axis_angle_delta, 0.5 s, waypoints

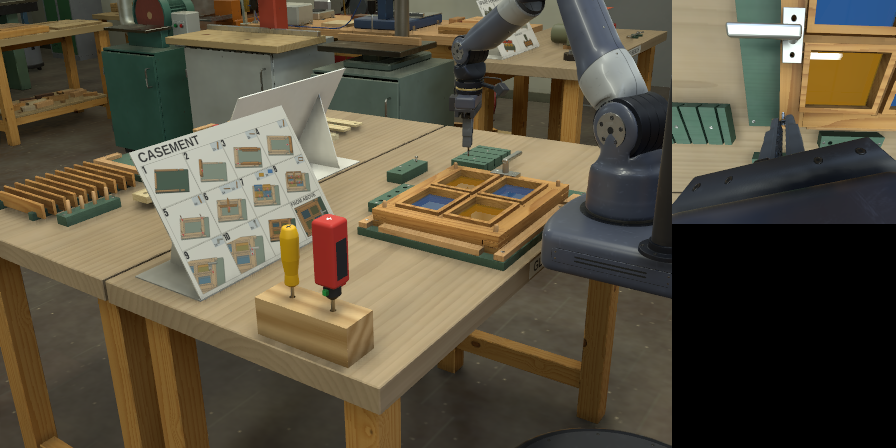R 502 -189 127, 1 0 -100, -31 95 0, 8. Base. Camera -336 1410 642, 57 -73 -38, -80 -60 -4

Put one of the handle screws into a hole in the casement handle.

position: -7.9 1.1 -1.3; rotation: 0.03 0.03 -1.00 17.4; gripper: 0.0
base: 0.0 0.0 0.0
